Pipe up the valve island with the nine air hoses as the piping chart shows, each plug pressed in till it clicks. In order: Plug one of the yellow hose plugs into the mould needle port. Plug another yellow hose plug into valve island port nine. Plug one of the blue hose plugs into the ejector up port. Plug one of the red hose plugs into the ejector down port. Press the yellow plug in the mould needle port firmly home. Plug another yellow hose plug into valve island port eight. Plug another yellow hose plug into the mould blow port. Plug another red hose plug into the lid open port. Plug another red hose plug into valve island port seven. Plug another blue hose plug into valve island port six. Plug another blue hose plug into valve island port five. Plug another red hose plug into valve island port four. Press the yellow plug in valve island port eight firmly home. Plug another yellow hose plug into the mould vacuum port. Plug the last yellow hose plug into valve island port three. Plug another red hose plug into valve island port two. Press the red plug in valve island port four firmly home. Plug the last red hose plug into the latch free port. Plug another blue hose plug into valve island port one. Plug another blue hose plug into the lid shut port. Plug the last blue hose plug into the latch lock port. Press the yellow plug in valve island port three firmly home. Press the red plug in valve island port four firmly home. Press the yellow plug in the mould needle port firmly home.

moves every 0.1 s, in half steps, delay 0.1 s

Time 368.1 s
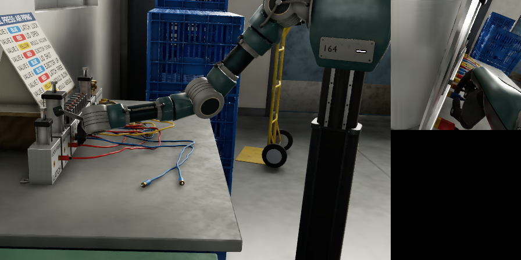C516 R412611591464585539494456590001t514535606i518557610m507545563r490543555l478542550e510570578

hold
R494494496
R504496500
R506496500
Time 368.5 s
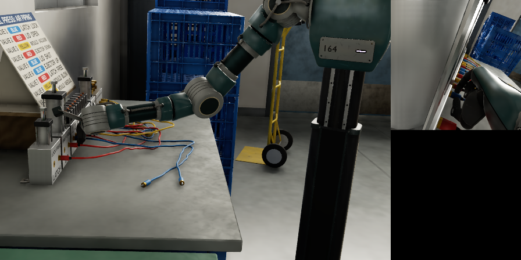C516 R412611591463584539494456590001t514535606i518558610m507545563r490543555l478542550e509570577

hold
hold
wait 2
Rt504515491i504482488
R504494496t500502499i500498499
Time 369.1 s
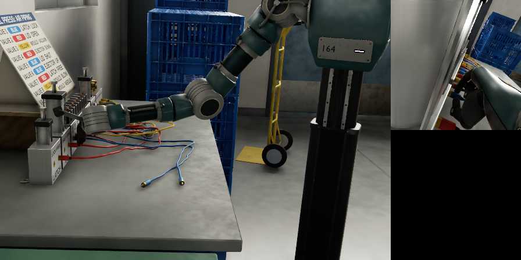C516 R412611591463584539493456590001t515535606i518558610m507545563r490543555l478542550e510571578

R506492494t500499500i500501500
R508488492t500498500i500502500
R521474485t500498499i500502499
R535460478498496500500t500497500i500502499
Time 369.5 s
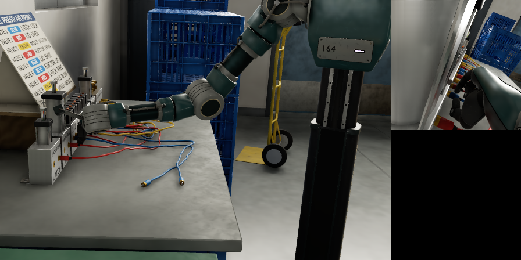C516 R413610589463584539493456590003t515534606i518559610m507545563r490543555l478542550e511571578

R562458467496482500500t501495500i499506499m500499504r500499502l500500502
R584466460492466500500t502497500i500504499m500498507r500498506l500499503e581540566
R604484455486448499500m500498508r500498504l501498506e608538591
R612496453482436497500t502500500i500500499m500500506r500500505l501499503e621524608
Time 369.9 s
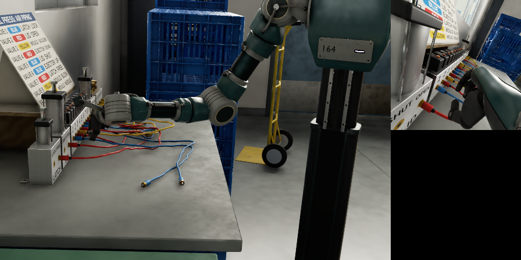C516 R426603581458586529479460589009t516530606i518564609m507543568r490541559l478541553e521577585

R616506451480428495500m500500504r500499505l501498504e627508612
R617508449480424493500m500501503l501499503e617486616
R617510449480424489500e603466617
R615512447483424487500r500500502l500500502e585448616
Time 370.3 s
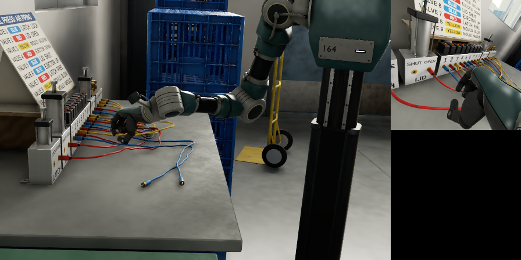C516 R448604570455589495437472573009t517530606i518564608m507543573r490540564l479539558e545579606

R615512445485424485500e565432613
R615512445485424483500l500500501e541420608
R613512445487426481500e515412601
R609512445489428481500e486408589
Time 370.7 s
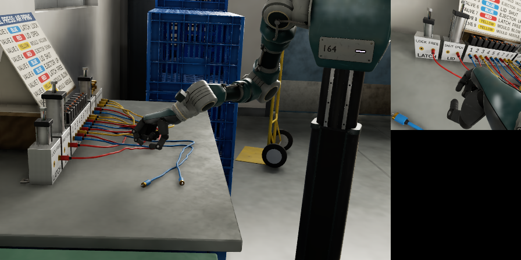C516 R472606558475591468407486534009t517530606i518564608m507544574r490540566l479539559e560567628

R599514449493434484500e465414572
R586518456495442484500
R562528469497458488500
R539534480498474492500
